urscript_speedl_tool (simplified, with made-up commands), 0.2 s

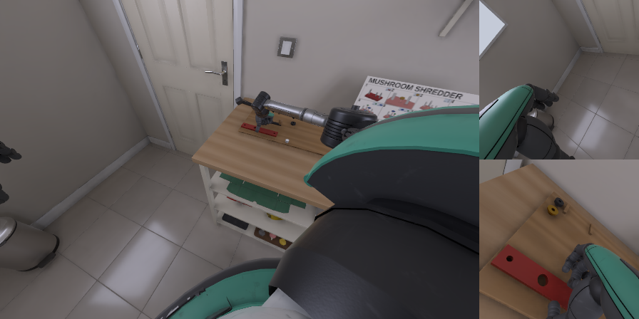R 116 503 686, -1 100 -1, 41 1 91, 30, tips 16 16 107, 16 77 108, 6 43 74, -10 40 66, -21 39 59. L -435 248 182, 0 100 0, 60 0 -80, 96, tips 15 12 123, 21 -106 124, 4 -106 125, -13 -107 122, -28 -104 102. Base. Head -37 46. Camera 527, 2 74 68, 100 -2 0

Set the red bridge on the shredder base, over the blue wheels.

right: speedl(in_tool([-0.002, 0.001, 0.025, 0.00, 0.00, 0.00]), a=5)
right: rq_move(176)
right: set_thumb([0.000, 0.000, 0.000])
right: set_index([0.000, 0.000, 0.000])
right: set_middle([0.000, 0.000, 0.000])
right: set_ring([0.000, 0.000, 0.000])
right: set_little([0.000, 0.000, 0.000])
left: speedl(in_tool([0.000, 0.000, 0.000, 0.00, 0.00, 0.00]), a=5)
left: rq_move(0)
left: set_thumb([0.000, 0.000, 0.000])
left: set_index([0.000, 0.000, 0.000])
left: set_middle([0.000, 0.000, 0.000])
left: set_ring([0.000, 0.000, 0.000])
left: set_little([0.000, 0.000, 0.000])
set_base([0.000, 0.000, 0.00])
set_head([0.00, 0.00])
